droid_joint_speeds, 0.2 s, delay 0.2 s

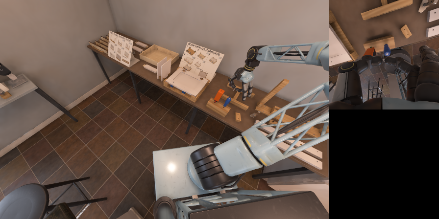R joints 80 45 59 103 134 -61 -29, 562 -419 274, -2 -1 -100, -90 -43 3, 4, tips 0 -16 157, 30 100 174, 0 11 160, -30 100 174. Torso joints 563. Base. Head -8 56. Camera 11 194 922, 55 -7 -83, -13 -99 0

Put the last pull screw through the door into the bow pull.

[-0.39, -0.04, -0.03, -0.12, 0.10, -0.11, 0.48, 1.00, 0.000, 0.000, 0.000, 0.000, 0.000, 0.000, 0.000, 0.000, 0.000, 0.000, 0.000, 0.000, 0.000, 0.000, 0.000, 0.00, 0.00, 0.00]
